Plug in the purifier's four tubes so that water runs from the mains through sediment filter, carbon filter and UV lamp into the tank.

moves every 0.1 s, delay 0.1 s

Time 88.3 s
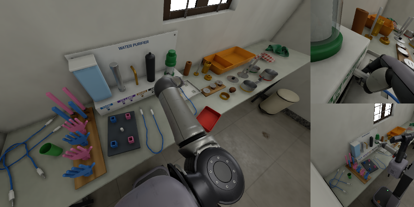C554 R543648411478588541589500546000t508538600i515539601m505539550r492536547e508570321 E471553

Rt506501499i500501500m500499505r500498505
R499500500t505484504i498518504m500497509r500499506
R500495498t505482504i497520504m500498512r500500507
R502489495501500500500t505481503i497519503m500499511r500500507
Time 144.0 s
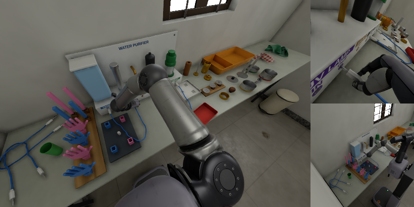C553 R461645359480592535588500548004t511528604i513550606m506538554r491536547e497552314 E471553

R497509503505501503500t503508498i502492497r500500499
Rt501502500i500499500
R500500499m500500501r500499500
R501496498501500500500i500499500
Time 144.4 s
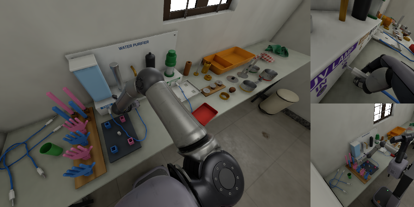C554 R460648360478589541588500548000t513533603i515544604m506538553r491536547e494554313 E471553

R501495498i500497499
Rt500502499r500500501
Rm500500501
Rt500503499i500497499
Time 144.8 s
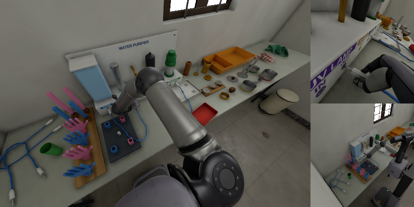C554 R461647359478588541588500548000t513533603i514544604m506538554r491535548e494553313 E471553

Rt501504499i501495499
Rt501506498i501494498m500500499r500501499
Rt501509497i502491496r500500499
R499499498t503521490i504481489m500500501r501500500
